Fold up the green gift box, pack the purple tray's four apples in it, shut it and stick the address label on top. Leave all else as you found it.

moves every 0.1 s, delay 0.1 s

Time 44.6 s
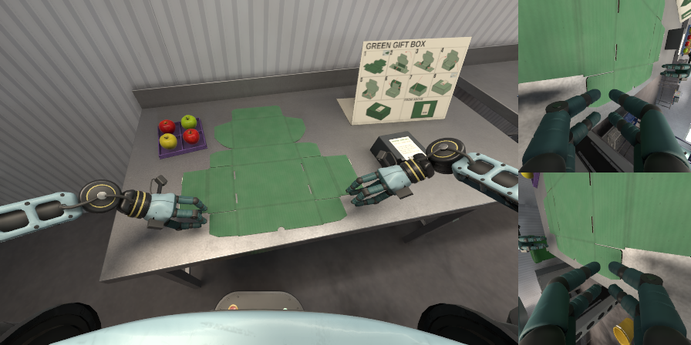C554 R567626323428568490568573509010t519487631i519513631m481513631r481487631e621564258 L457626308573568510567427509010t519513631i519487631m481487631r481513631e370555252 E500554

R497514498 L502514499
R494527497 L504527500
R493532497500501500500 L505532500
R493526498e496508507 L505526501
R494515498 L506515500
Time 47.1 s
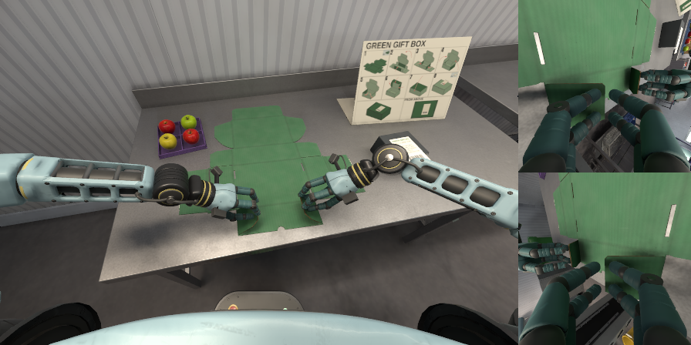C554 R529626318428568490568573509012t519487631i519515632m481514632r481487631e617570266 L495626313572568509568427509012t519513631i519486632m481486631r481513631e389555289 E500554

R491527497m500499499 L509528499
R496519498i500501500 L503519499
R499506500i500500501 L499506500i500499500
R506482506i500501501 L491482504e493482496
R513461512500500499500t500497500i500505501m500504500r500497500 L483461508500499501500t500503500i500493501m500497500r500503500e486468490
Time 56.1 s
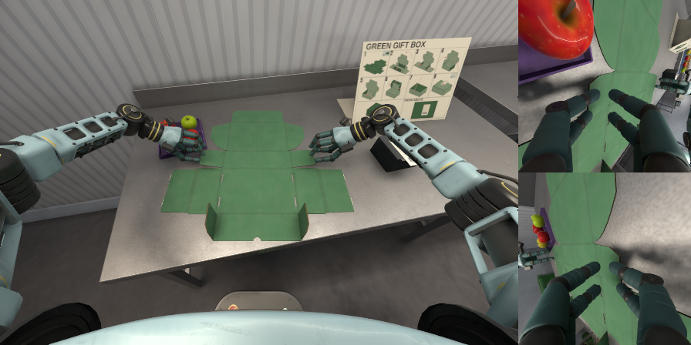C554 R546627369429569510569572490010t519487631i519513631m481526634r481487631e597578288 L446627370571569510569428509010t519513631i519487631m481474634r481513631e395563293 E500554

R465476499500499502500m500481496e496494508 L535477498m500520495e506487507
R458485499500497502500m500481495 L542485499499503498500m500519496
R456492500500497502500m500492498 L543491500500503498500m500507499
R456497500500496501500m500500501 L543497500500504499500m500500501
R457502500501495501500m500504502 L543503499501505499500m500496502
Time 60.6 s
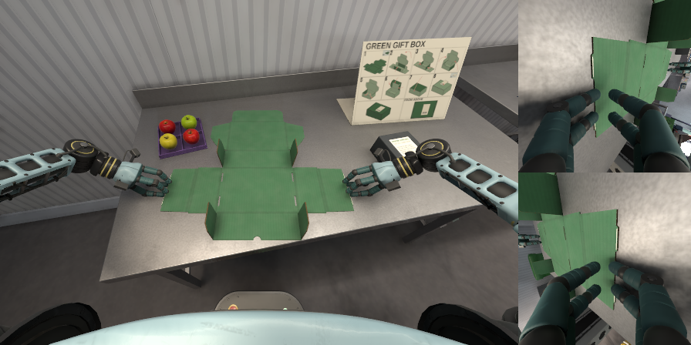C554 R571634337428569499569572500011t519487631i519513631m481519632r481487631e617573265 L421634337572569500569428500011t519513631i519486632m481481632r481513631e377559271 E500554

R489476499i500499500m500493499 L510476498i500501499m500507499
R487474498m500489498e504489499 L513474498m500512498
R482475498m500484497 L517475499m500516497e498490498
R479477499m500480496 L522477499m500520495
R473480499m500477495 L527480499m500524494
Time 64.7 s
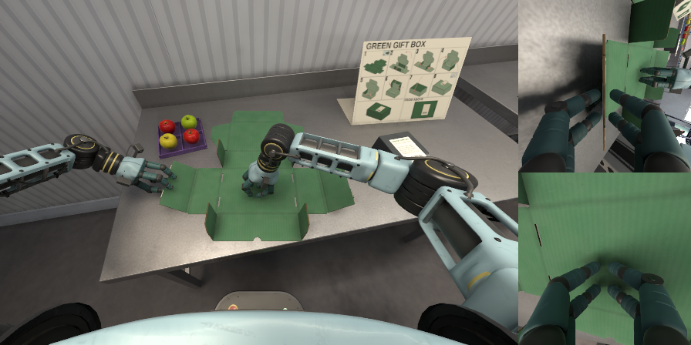C554 R494636336474597500597526499008t519487631i519511629m481510629r481486631e576578301 L428629337576565499565424499011t519514631i519487631m481487631r481513631e377557271 E500554

Ri500503502m500503502 L502502500500499500500t500495500i500504500m500504500r500496500
Rm500504503 Lt500494500i500505500m500505500r500495500
Ri500504503m500505503 Lt500494500i500505500m500505500r500495500
Ri500505504 L500498500500500501500t500495500i500505500m500505500r500495500
Rm500506504 L504490500500500507500t500494497i500508496m500508496r500492496
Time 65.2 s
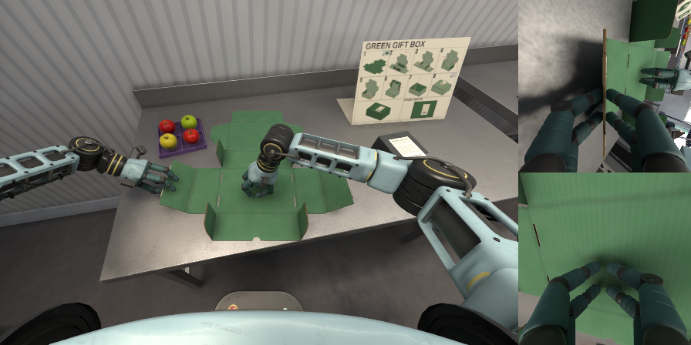C554 R494636336475597500597525500007t519487631i519510629m481510629r481486631e576578301 L429630337576565500565424500000t519508632i519491632m481491632r481508631e377557271 E500554

Ri500506504m500507504 L509480500500500515500t500484491i500523486m500523486r500478487
R499508499 L516469500500501524500t500476484i500535474m500535474r500467475
Ri500507503m500508503 L522462500500501530500t500474482i500537471m500537471r500465472
Ri500508503 L530460500500500535500t500475483e510468518
Rm500509504 L535461500500499537500e520462531
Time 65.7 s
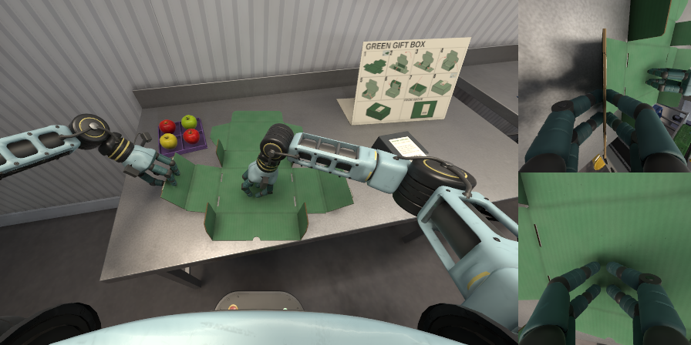C554 R494636336475597500597525500007t519487631i519510630m481510630r481486631e576578301 L434620337554584499584446499000t519505630i519493631m481493630r481506630e376551270 E500554

Ri500509504m500510504 L539465500501499537500e532458542
L539470500501499534500t500481488i500529480m500529480r500472481
Ri500510504m500511504 L527480500501500522500t500493497i500511495m500511495r500490495
L511490500500500508500t500501500i500499500m500499500r500501500
Ri500511504m500512504 L498496500500500498500t500503500i500497500m500497500r500503500
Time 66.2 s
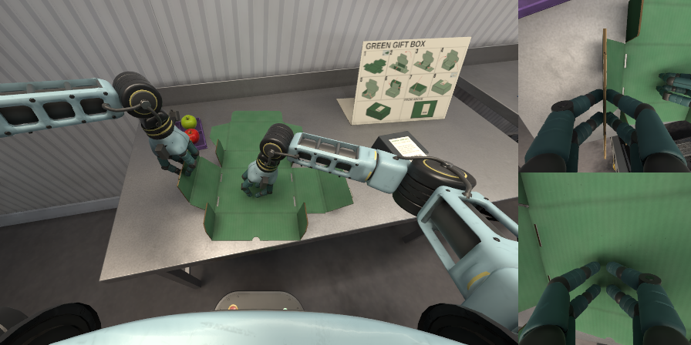C554 R494636336474597500597526500007t519487631i519510630m481510630r481486631e575578301 L448607337509600500600491499000t519506631i519492631m481493631r481507630e388535285 E500554

R501505499i500512504m500513504 L493495500500500495500t500500499i500500499m500500499r500500499
R512487499500500501500i500513504m500514504 L493483500500500496500t500501499i500499499m500499499r500501499
R527467499500500504500i500513504m500514504 L499472500t500506500i500495500m500495500r500505500
R545452499500500509500m500511502 L520477499500500498500t500509500i500491500m500491500r500508500
R558449497500500514500t500499500i500497499m500497499 L544492496t500506501i500495501m500495501r500505501
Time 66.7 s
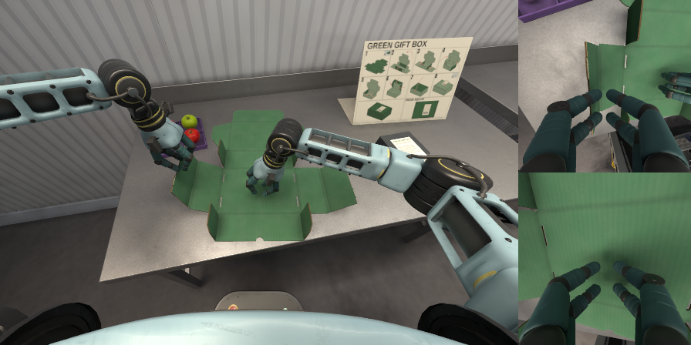C554 R500630335472596501596528499018t519487631i519521634m481522634r481486631e581576299 L447601337514599500599486499008t519511630i519488631m481488631r481511630e387534282 E500554

R567454497499500516500i500493497m500492497 L564507495499500498500i500498500e534493533
R572460499499500517500t500499500m500493497r500499500 L573516496499500498500e543495538
R575470500499500517500t500499500m500496498 L571523497500500497500t500496499i500507498m500507498r500494498e544501536
R578480500500499516500t500498500i500500499m500499499r500498500 L564530497501500496500t500499500i500501500m500501500r500499500e541508531
R580488500500499514500r500498500 L554540497501500494500t500496499i500506498m500507498r500494498e537517527
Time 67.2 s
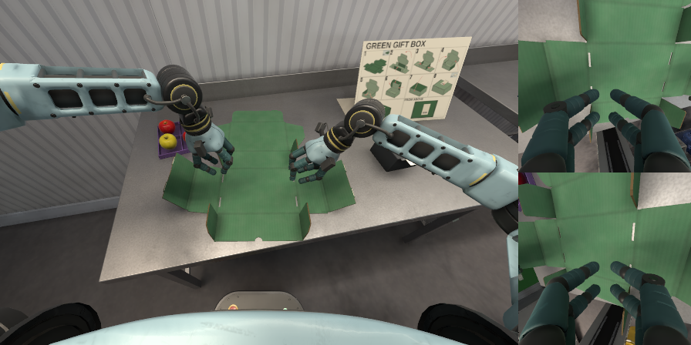C554 R531612335448585500585552499014t519485631i519515631m481515631r481485631e611568278 L476607335517599500599483499011t519514631i519487630m481487631r481512630e403533297 E500554

R581493501500500513500t500498500i500502500m500502500r500497500 L546550498500500493500t500501501i500499501m500499501r500502501e535524524
R579497501500500513500t500498500 L541559498500500493500t500497499i500505499m500505498r500496499e532531521
R574504501500500514500t500496500i500504500m500504500r500496500 L536560499501500494500t500500501i500499501m500498501r500502501
R563525500500500516500 L524543499
R551543499500500516500 L511522499501500497500
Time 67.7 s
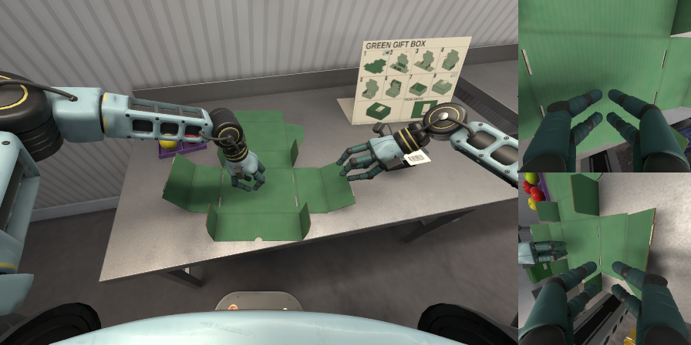C554 R562611336432574500574568499021t519481631i519518631m481518631r481482631e620563263 L493628335524597499597476499008t519512631i519489630m481489630r481511630e415542305 E500554

R531539498500500512500 L502507499
R514522498
hold
Lt500500499
hold
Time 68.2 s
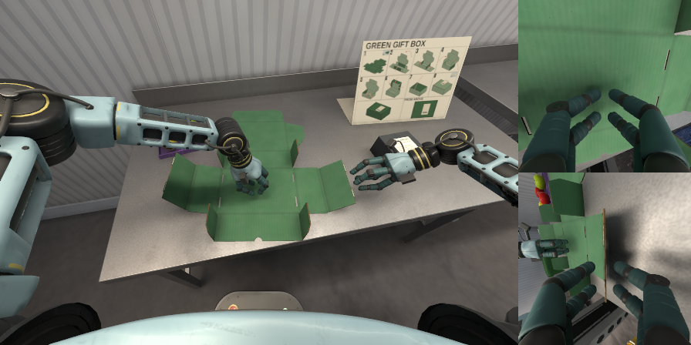C554 R572622336423564500564577499024t519480631i519520631m481520631r481480631e619567261 L495631335526597500597474499009t519513631i519488631m481487631r481513631e418545306 E500554

hold
hold
R498499499
R498498499 L498500499
R498498499
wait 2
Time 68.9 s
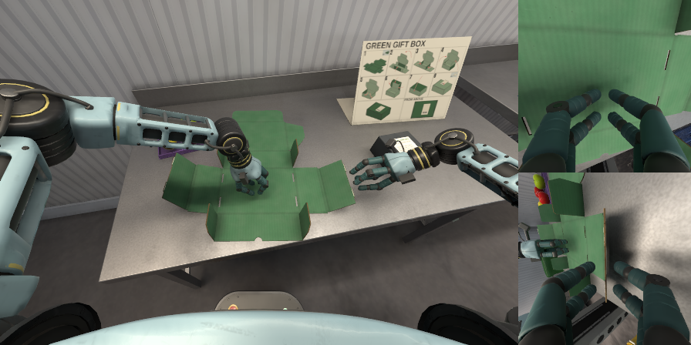C554 R572622336423564500564577499024t519480631i519520631m481520631r481480631e619567261 L495632335526597500597474499009t519513631i519488631m481487631r481513631e417545306 E500554

R489509502500499500500t500501500i500499500r500501500 L506508500500499500500
R480517505500498500500t500506498i500491498m500492498r500508498 L511515500500498500500
R475521504t500506500i500495500m500496500r500505500 L512519500
R478518502t500505500i500495500m500496500r500505500 L508516500
R485511499t500504501i500496501m500497501r500503501 L503510498
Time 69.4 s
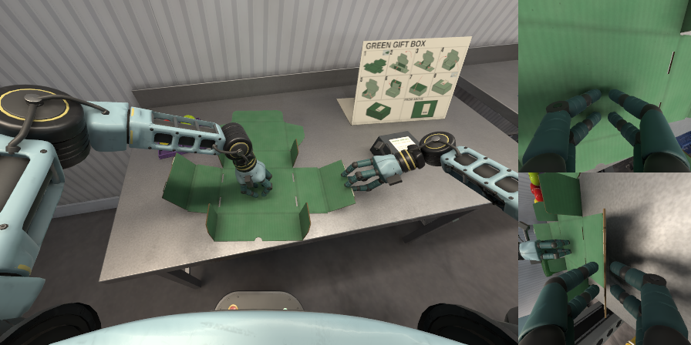C554 R566628337423564499564577500014t519485631i519515631m481515630r481485631e617570264 L498636336526597500597474501008t519513631i519488630m481488630r481513631e421548307 E500554

Rt500505500i500496500m500496500r500504500 Li500498501
Rt500505500i500495500m500496500r500505500 Li500496502m500496502
Rt500506500i500495500m500495500r500505500 Li500495503m500495503
R500500500t500505500i500495500r500505500 Li500494503m500494503
R499498500500500499500t500504500i500497500m500496500r500505500 Li500493504m500493504
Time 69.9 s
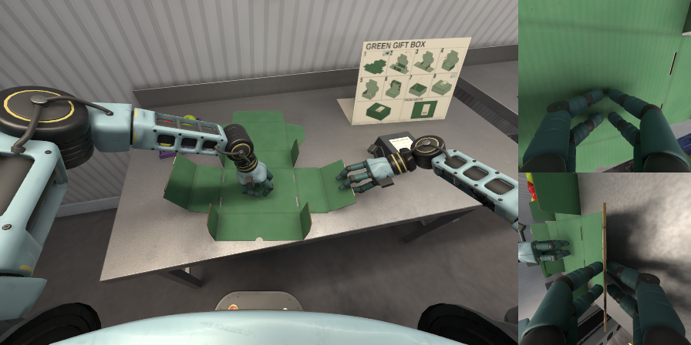C554 R564630337423564499564577500001t519492631i519509631m481510631r481491631e617572266 L498637336526597500597474501006t519513631i519491629m481491629r481513631e422549308 E500554

R496490500500500492500t500502499i500497499m500499500 Lm500492504
R491480500500500484500t500512493i500481490m500483491r500516491 Li500492504m500491504
R483468500500500475500t500521487i500468479m500469480r500529480 Li500492504m500491504
R476461499501499468500t500526482i500461469m500463471r500535471 Li500491504m500491504
R468458499501499464500t500525483i500462470m500464472r500534472e491482528 Lm500490504
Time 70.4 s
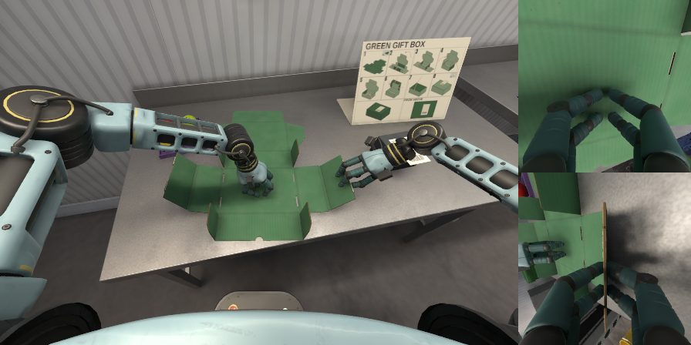C554 R559621337443582498582557501000t519495630i519508631m481508630r481495630e617567267 L499636336525597500597475501007t519513631i519490630m481490630r481513631e422548308 E500554

R462460500501500462500t500524484r500534473 Li500490504m500490504
R458464500501501461500i500462471m500465473 Lm500489504
R458470500501501464500t500519489i500470480m500472482r500527481 Li500489504
R471480500501500477500t500507497i500489495m500489495r500510495 Lm500488504
R487489501501500491500t500499500i500501500m500501500r500499500 Li500488505m500488505
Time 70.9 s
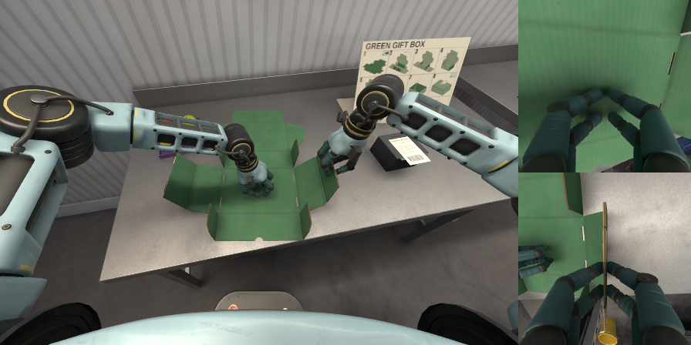C554 R545608337490599500599510501000t519495630i519508631m481508630r481495630e608562284 L499636336526597500597474501007t519513631i519489630m481489630r481513631e423548308 E500554

R501495501500500501500t500497500i500503500m500503500r500497500 Lm500487505
R506495501500500505500t500501499i500500499m500500499r500500499 Li500487505m500486505
R504485505t500499499i500501499m500501499r500499499
R497477513t500494500i500505500m500505500r500494500 Li500487504m500486504
R482489530499500499500t500490501i500508500m500509501r500491501 Li500487504
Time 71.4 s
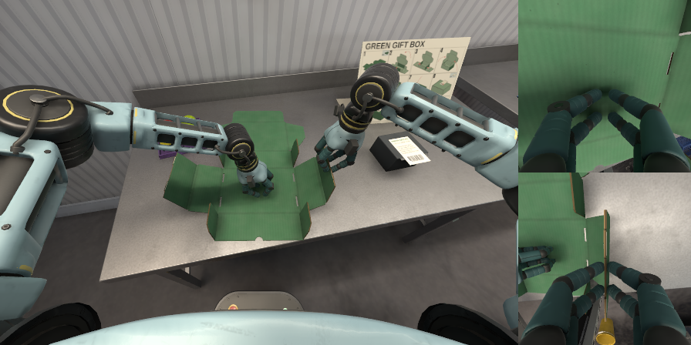C554 R544604339490599501599510501003t519492630i519511631m481511630r481492630e606561287 L499636336526597501597474501008t519513631i519488631m481489631r481513631e422548308 E500554

R467512545499500498500t500492501m500507501 Lm500486504
R459532554500500497500i500503500m500502501 Li500486504
R460539551501500497500 Lm500485504
R472530534i500499500m500499500
R486516516r500499500
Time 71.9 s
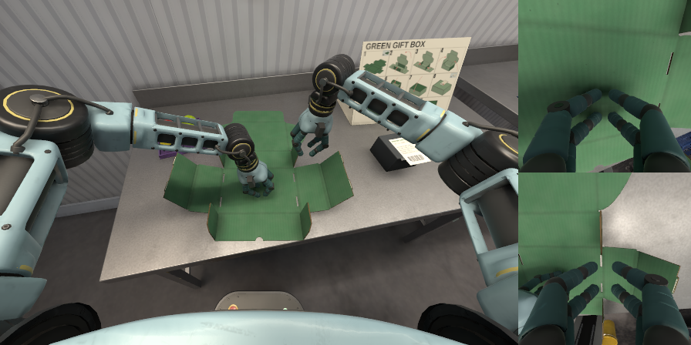C554 R531611358493600499600507501018t519483631i519518631m481517631r481484631e588562300 L499636336526597501597474501009t519513631i519488631m481488631r481513631e423548308 E500554

Li500485504m500484504
hold
Li500485504
Li500485504m500484504
hold
R500501501
hold
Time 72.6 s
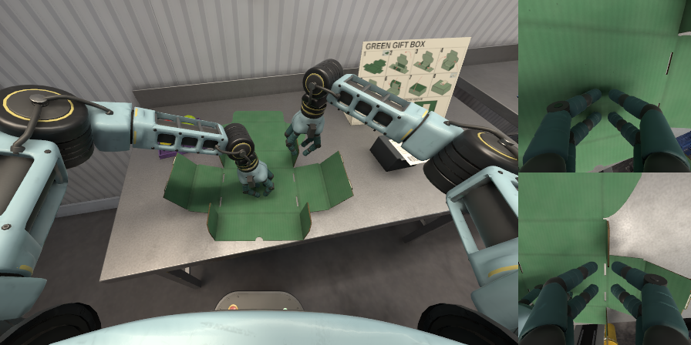C554 R529613360493600500600507501018t519483631i519517631m481517631r481483631e583563303 L499636336526597501597474501009t519513631i519488631m481488631r481513631e422548308 E500554

R500501501 Li500484504m500483504
R499501501
hold
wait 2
R500517499t500503499i500496499m500495499r500504499 Lm500483504
R501531498499501500500t500510496i500485494m500484494r500515494
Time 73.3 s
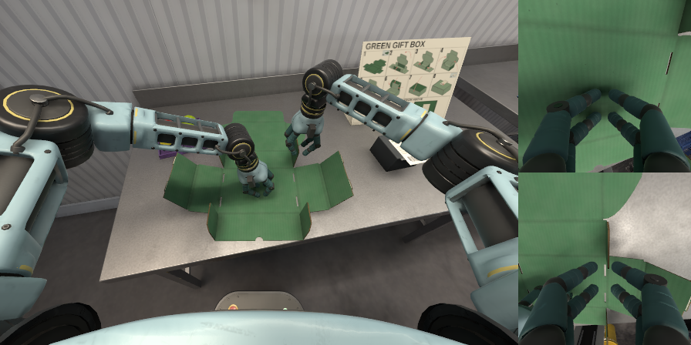C554 R529614360493600500600507501017t519483631i519517631m481517631r481483631e583563303 L499636336526597501597474501009t519513631i519487631m481488631r481513631e422548308 E500554

R501530497t500504500i500495500m500495500r500505500
Rt500502501i500498501m500498501r500502501
Rt500500502i500501502m500500502r500499502 Li500484503
Rt500503501i500498501m500498501r500502501 Lm500482504
Rt500504501i500497501m500496501r500503501
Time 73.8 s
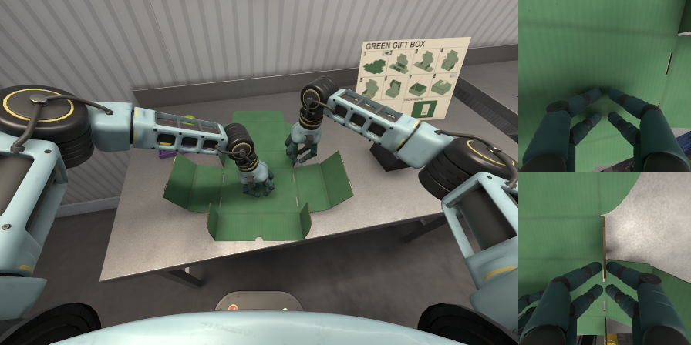C554 R529622360493600500600507500004t519489631i519510630m481509631r481490630e583567302 L499636336526597501597474501010t519513631i519487631m481487631r481513631e422548308 E500554

Rt500505500i500496500m500496500r500504500 Li500484504
Rt500501500i500501500m500497500r500504500
Rt500510494i500484492m500485492r500515492
Rt500519488i500470481m500472481r500528481
Rt500525483i500462471m500464470r500536471
R499501499m500465471
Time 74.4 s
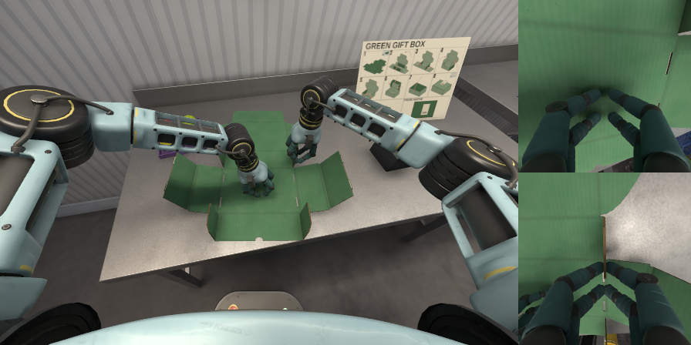C554 R529622359493600499600507500000t519494630i519507631m481505631r481494630e583567302 L499636336526597500597474501010t519513631i519487631m481487631r481513631e422548308 E500554

R499502498501500499500t500524485
R497502494500500496500
R494501490500500493500
R493501484500500492500
R494502479500501493500
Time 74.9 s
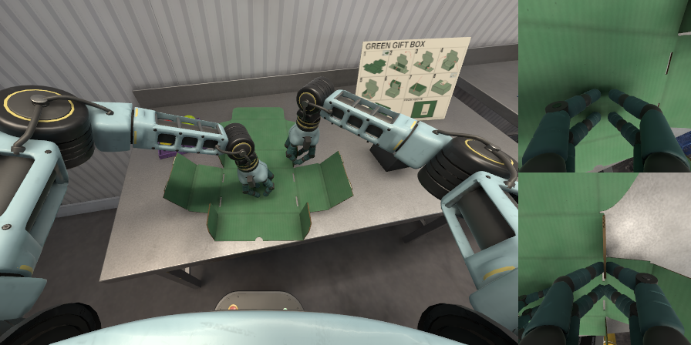C554 R528622358498600500600502500000t519494630i519507630m481504630r481495630e582567302 L499636336526597500597474501010t519513631i519487631m481487631r481513631e422548308 E500554

R495505474500503495500 Li500484505m500482505
R495508471500504496500
R496512470501504498500
R498516471501503500500
R499520474501502502500
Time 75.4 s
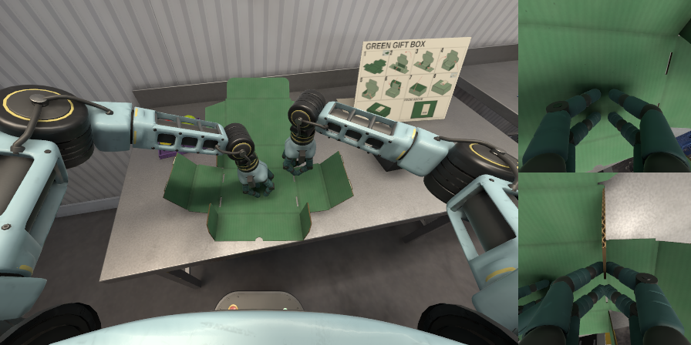C554 R527625346505600504600496495000t519495630i519507630m481504630r481495630e586568300 L499636336526597500597474501010t519513631i519487631m481487631r481513631e422548308 E500554

R500523476501502503500
R500525480501501503500
R500524484501501503500
R500514491499500501500
R499501498497500500500
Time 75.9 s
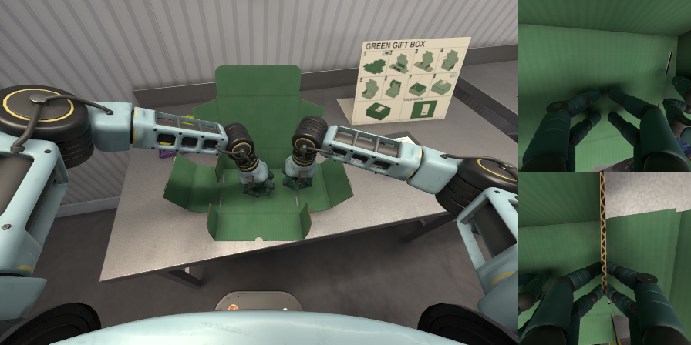C554 R527633340501600508600499493000t519494630i519507630m481504630r481495630e591572296 L499636336526597501597474501010t519513631i519487631m481487631r481513631e422548308 E500554

R499486507496499498500
R499476514496499497500t499518490i500470480m500472481r500528481 Li500484504
R500475520495498498500t500506497i500489495m500490495r500510495
R500477523494497499500t500499500i500501500m500501500r500499500
R501480522496497500500t500497500i500503500m500503500r500497500
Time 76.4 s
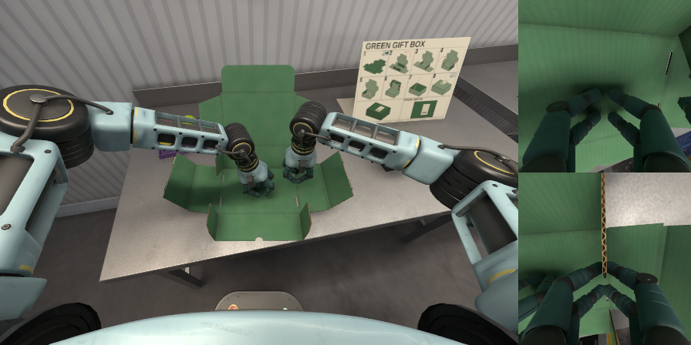C554 R527626344504600502600497495000t519493630i519507631m481505631r481494630e588570299 L499636336526597501597474501010t519513631i519487631m481487631r481513631e422548308 E500554

R501480519498498501500t500500499i500500499m500500499r500500499
R503469512500503502500t500499499i500501499m500501499r500499499
R503458503500511504500t500493500i500507500m500508500r500493500
R503463491501530503500t500490501i500509500m500509500r500492500
R502477481500548503500t500493502i500506501m500508501r500493501
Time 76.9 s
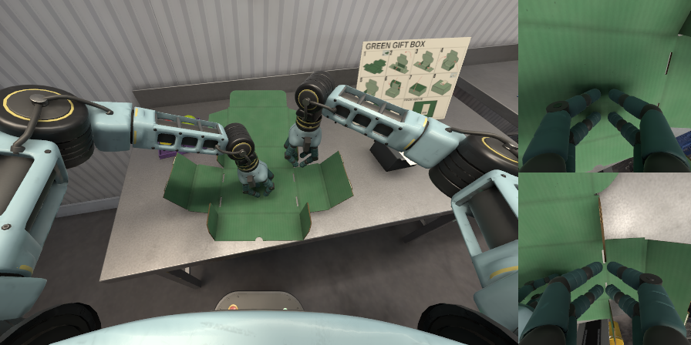C554 R528613350500600500599500489009t519488630i519513631m481511630r481489630e586564301 L499636336526597501597474501010t519513631i519487631m481487631r481513631e422548308 E500554

R501490476499560502500r500496501
R501495474498565502500
R500497474498566501500 Lm500482504
R500498473497566501500r500499500
R500500474497566501500
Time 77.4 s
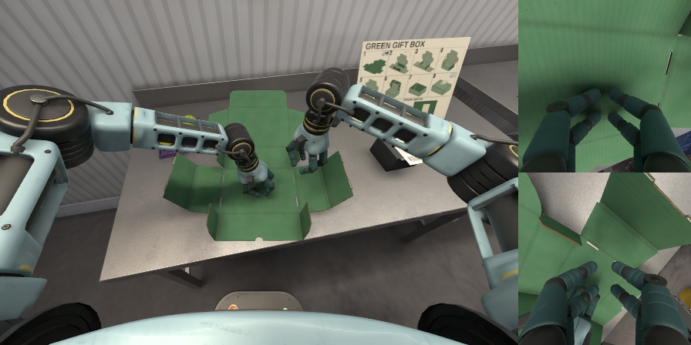C554 R529608339497600501552502415018t519483631i519517631m481516631r481484631e592565298 L499636336526597501597474501010t519513631i519487631m481487631r481513631e422548308 E500554

R500502474497567502500
R501504474497567502500
R501506474496567502500
R500507474495566502500
R500508474495566502500
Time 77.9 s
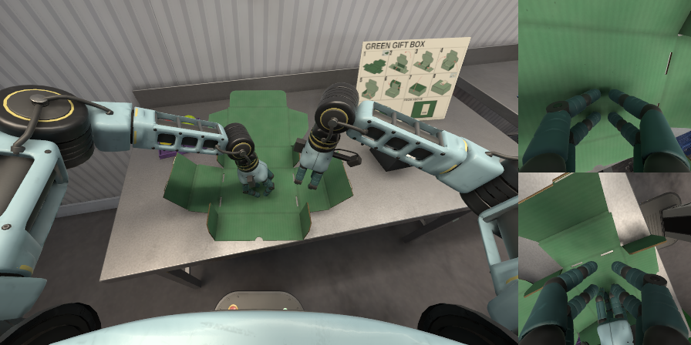C554 R529610328494600501455498411018t519483631i519517631m481516631r481483631e598568293 L499636336526597501597474501010t519513631i519487631m481487631r481513631e422548308 E500554

R500510474495566501500
R501510476495563501500
R500507483496544501500
Li500484503
R499501498
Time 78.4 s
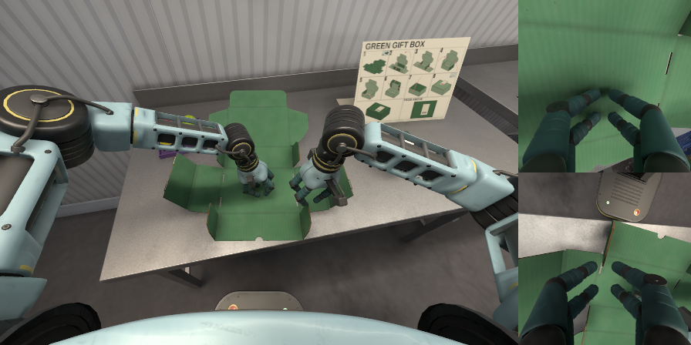C554 R529613318493600501403493477018t519483631i519517631m481516631r481483631e602573288 L499636337526597501597474501010t519513631i519487631m481487631r481513631e422548308 E500554

R499500500499501500500
hold
R499503500t500504500i500496500m500497500r500504500
R498517500t500507497i500489496m500490496r500510496 Li500485504
R497531500t500505500i500495500m500495500r500504500e500508496
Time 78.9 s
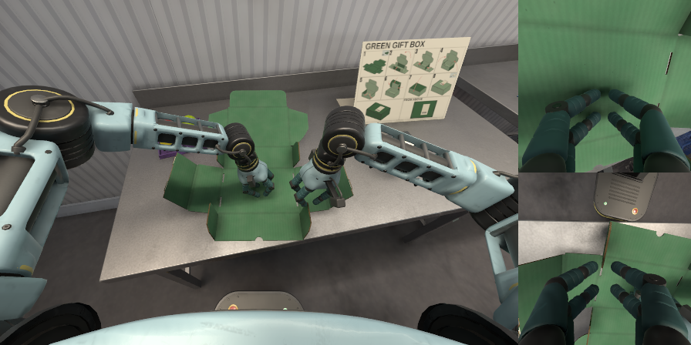C554 R529614318493600500402493479014t519485631i519515631m481515631r481485631e602573287 L499636336526597500597474501010t519513631i519487631m481487631r481513631e422549308 E500554

R497528500t500504501i500496501m500497501r500503501
R498515500t500502501i500498501m500499502r500501502
Rt500505500i500496500m500497501r500503501
Rt500506500i500495500m500495500r500505500
Rt500501500i500498500m500494500r500505500
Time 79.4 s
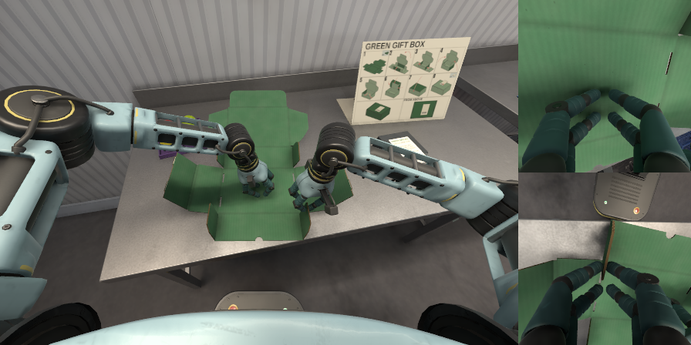C554 R529622317493600500403493479000t519492632i519509631m481508631r481491631e602575286 L499636336526597500597474501010t519513631i519487631m481487631r481513631e422549308 E500554

Rt500505498i500493497m500493497r500506497
Rt500515492i500477487m500479488r500520488
Rt500524485i500466475m500468475r500532476
Rt499526482i500463470m500465471r500535472
R499500500i500463471
R499501501t499525484 Li500485505
R499502503500500499500
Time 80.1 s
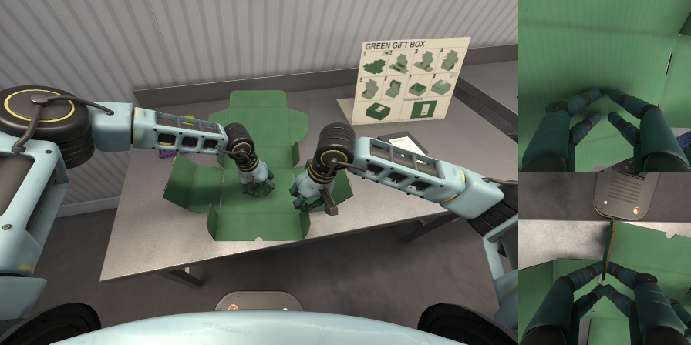C554 R529622317492600500402493479000t519494630i519507631m481504630r481495630e602575286 L499636336526597500597474501010t519513631i519487631m481487631r481513631e422549308 E500554

R496501506500500496500
R493501510500500492500
R493501515500499492500
R494502519501499494500
R496504523501498496500 Li500485504
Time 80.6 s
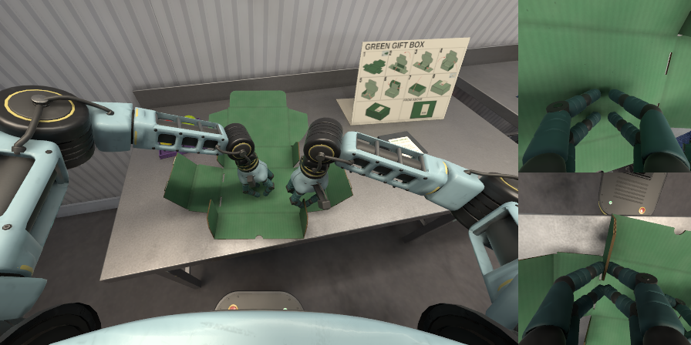C554 R527622321500600499402500479000t519494630i519507631m481504630r481495630e597576291 L499636337526597501597474501010t519513631i519487631m481487631r481513631e423549309 E500554

R497506525
R498509527501498498500
R498511526502497499500 L497510499499500500500m500482505
R497513524502496499500
R497515521502496500500
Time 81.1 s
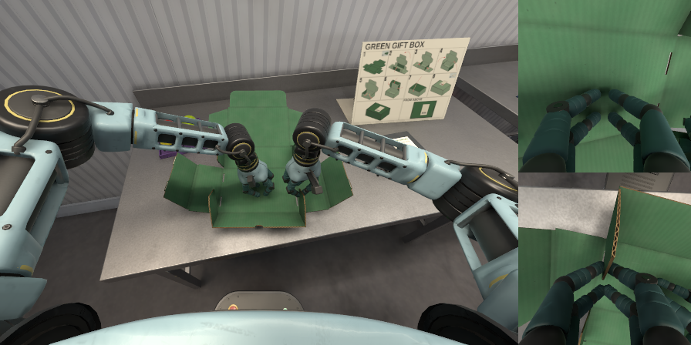C554 R526624331503600499403503476000t519495630i519507631m481504630r481495630e591575295 L499636337526597501597474501010t519513631i519487631m481487631r481513631e423549309 E500554

R498516518
R499517516501498501500
R500518514501499502500
R500519512 Lt500501500i500484503m500480504r500501500
R500518510502500502500 L498506498
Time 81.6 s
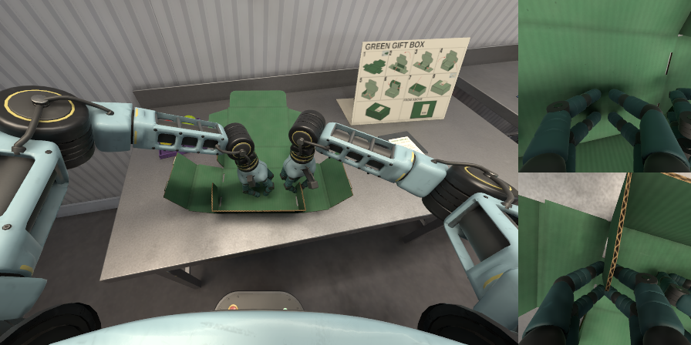C554 R526631337502600499404502472000t519495630i519507631m481504630r481495630e588577296 L499636337526597500597474501010t519513631i519487631m481487631r481513631e422549309 E500554

R500517508502500502500 L496498497500501500500t500506500i500478502m500474503r500506500
R500512505 L489478497i500477502
L480458498500498499500t500505500i500479501m500475501r500506500
L471447500498488494500t500505500i500495499m500490499r500505500
L464449500495477489500t500507500i500505498m500505497r500507500
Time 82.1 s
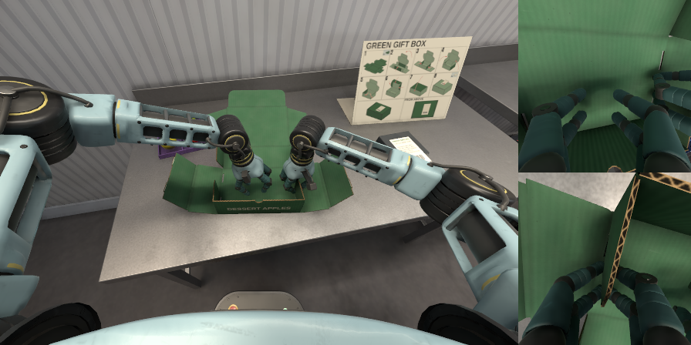C554 R526635339500600499404500472000t519495630i519507631m481504630r481495630e588578294 L494625335528596501596472505039t519520631i519465633m481462633r481520631e414542304 E500554

L460457501493469485500i500508498m500511498
L459463502492465483500t500506500i500504499m500507498r500507500e445494464
L461472502490464484500e451498463
L465479501489464484500t500505500i500497500m500498500r500506500e460501465
L470486501488465485500
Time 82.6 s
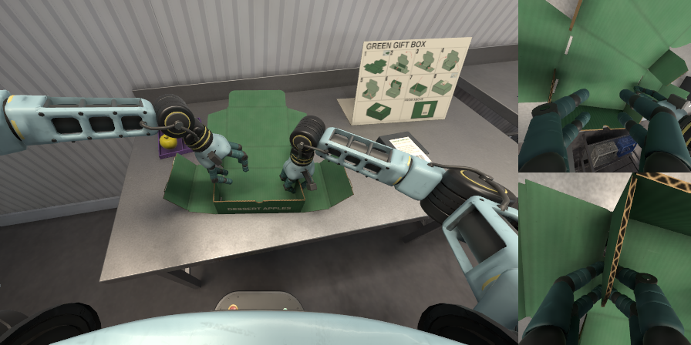C554 R526635339500600500404500472000t519494630i519507631m481504630r481495630e588578295 L479610337546589508576456549040t519528631i519472631m481471631r481528631e395539293 E500554

L472490501488465486500t500506500i500494500m500495500r500506500
L474492500488465486500
Rt499524485i501463470 L475494500488465486500t500505500i500494500m500495500r500506500
L477498499488466484500t500504500m500496500r500505500
L479504499487466483500t500505500i500495500m500494500r500506500
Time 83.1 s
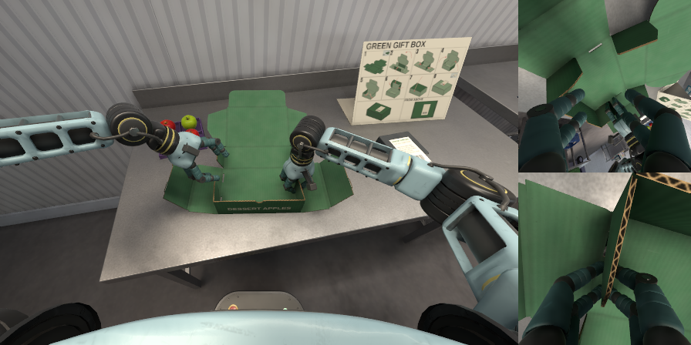C554 R526635339500600500404500472000t519494630i519507630m481504630r481495630e588578295 L467606338557579521528457586055t519535631i519465631m481465631r481535631e381542278 E500554

L481510499487467482500t500504500i500495500m500495500r500505500
L482514499487467482500t500505500i500495500m500494500r500505500
L483517498488467482500t500505500i500495500m500495500r500505500
L485518498488469483500
L490513498492478488500
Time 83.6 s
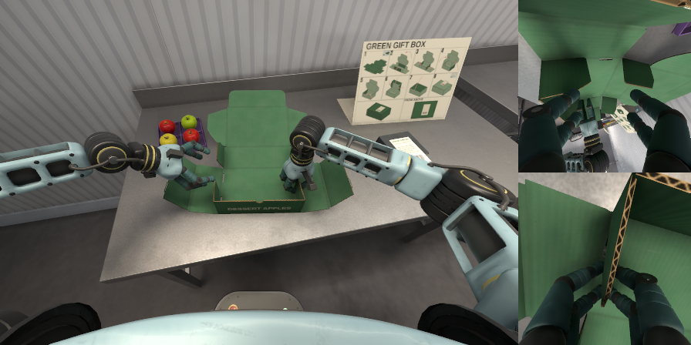C554 R526635339500600500404500472000t519494630i519507630m481504630r481495630e588578295 L458611338562568538471475592068t519543631i519458631m481458631r481542631e374548266 E500554

hold
hold
L501501499
hold
hold
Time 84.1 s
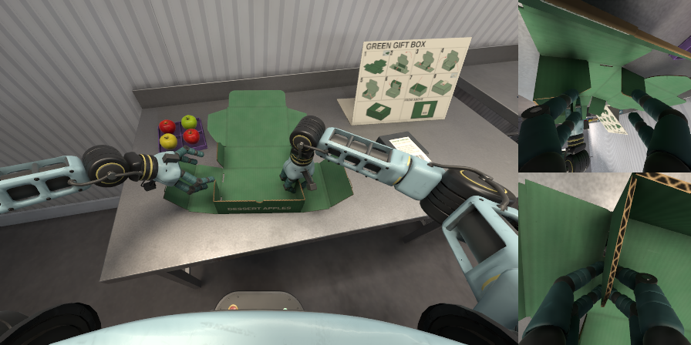C554 R526635339500600500404500472000t519494630i519507630m481504630r481495630e588578295 L456613338562566543457483588071t519544631i519457631m481457631r481543631e373550262 E500554

L504503500500499500500e501503505
L508506500500497500500
L510509500500497501500
L510510500500497500500
Re500501499 L509514499500497500500e504508510
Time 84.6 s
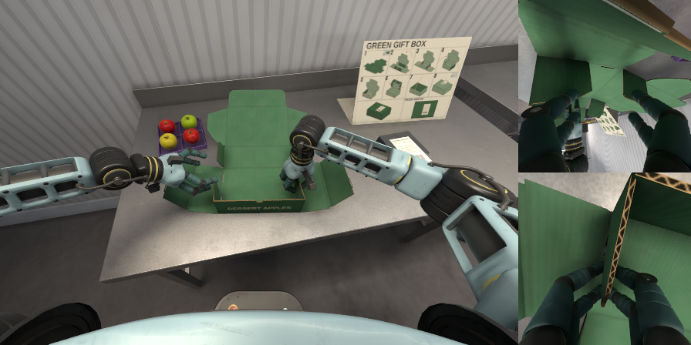C554 R526635339500600500404500472000t519494630i519507630m481504630r481495630e588578295 L459616338560566545454483587071t519544631i519457631m481457631r481543631e374550265 E500554

L507517498500497500500
L506519498500497500500
Rt499518490i501470479m500472481r500528481 L505517499500497500500
R501501500t500507497i500489495m500490495r500510495 L504512499
R500501501500499500500t500499500i500501500m500501500r500499500
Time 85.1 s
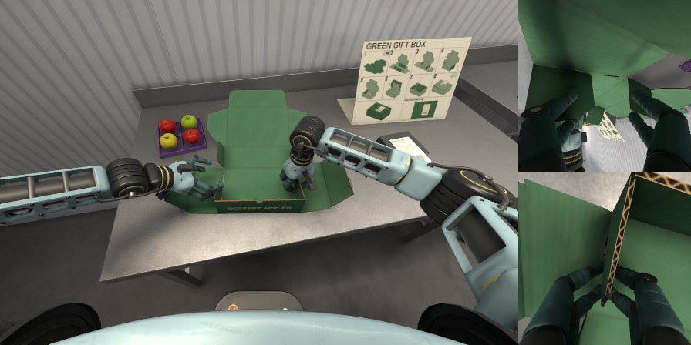C554 R526635339500600500404500472000t519494630i519507631m481504630r481495630e588579295 L461623338558566547450483585071t519544631i519457631m481457631r481543631e375554268 E500554

R500499501t500497500i500503500m500503500r500497500
R500494502t500500499i500500499m500500499r500500499 Li500498500
R501479502501501500500t500499499i500501499m500501499r500499499 Lm500498500
R502462501501503500500t500494500i500505500m500506500r500495500 Li500497500
R501445500500501500500t499492501i500507500m500508501r500493501 Lm500497500
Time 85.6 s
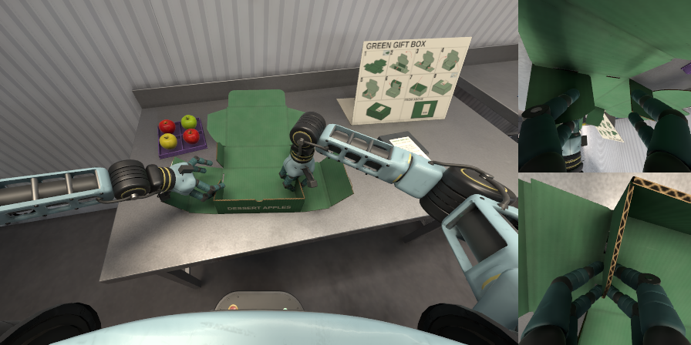C554 R526632340500600500404500472003t519491630i519510631m481507630r481492630e588578295 L461623338558566547450484585070t519544631i519458631m481458631r481543631e375555268 E500554

R500439499500495500500t499493501m500508501r500493501
R500450503500475500500r500495501 Li500496500
R501468506500454501500m500503500
R503482509500439501500m500502500
R504488510500434501500 Li500496499
